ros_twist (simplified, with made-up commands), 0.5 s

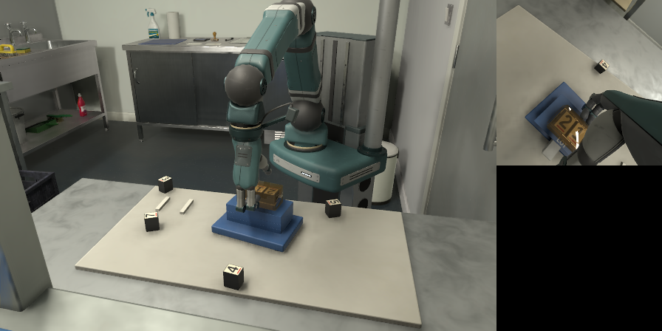R 457 264 922, -51 -28 -81, 71 39 -58, 65, tips 16 -6 125, 23 72 100, 4 75 106. Base. Camera 915 849 1321, -54 -73 -41, -80 60 -2

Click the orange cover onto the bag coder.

twist: {linear: {x: 0.003, y: 0.002, z: 0.020}, angular: {x: 0.00, y: 0.00, z: 0.00}}
gripper: {position: 0.069}
thumb: {thumb_x: -0.002, thumb_y: -0.007, thumb_z: -0.002}
index: {index_x: 0.000, index_y: 0.000, index_z: 0.000}
middle: {middle_x: 0.000, middle_y: 0.000, middle_z: 0.000}
cmd_vel: {linear: {x: 0.000, y: 0.000}, angular: {z: 0.000}}
